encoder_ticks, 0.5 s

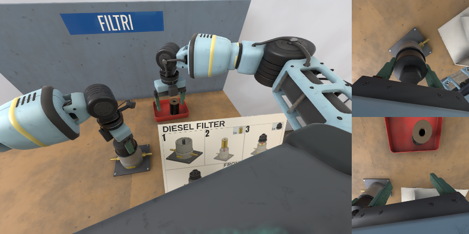R joints 112 30 -101 85 -82 84 -127, 531 -163 180, 0 1 -100, 2 -100 -1, 100. L joints 99 23 -89 102 85 -89 15, 433 58 135, 0 0 -100, -89 -45 0, 71. Torso joints 492. Base. Head -21 47. Camera 122 -29 556, 64 -25 -73, -36 -93 0
3327,2389,900,3011,1120,3005,598,100,3174,2309,1030,3205,3018,1031,2222,71,492,0,0,2048,1807,2579

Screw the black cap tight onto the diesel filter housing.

3326,2388,900,3010,1120,3004,597,100,3182,2306,1017,3197,3033,1039,1519,62,492,0,0,2048,1807,2579
